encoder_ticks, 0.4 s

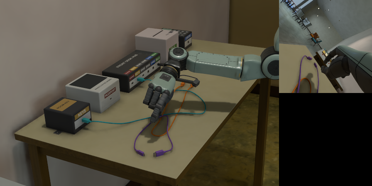R joints 14 14 84 69 -77 -96, 654 84 75, 46 39 -80, 19 83 52, 0, tips 27 59 144, 27 94 150, 7 49 77, -13 45 71. Torso joints 665. Base. Camera 746 1461 805, -3 -91 -42, -100 6 -5
2208,2206,2998,2828,1171,955,0,27,59,144,27,94,150,7,49,77,-13,45,71,665,0,0,2048

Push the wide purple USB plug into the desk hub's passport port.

2164,2239,2959,2822,1117,795,0,27,59,144,27,94,150,7,49,77,-13,45,70,665,0,0,2048
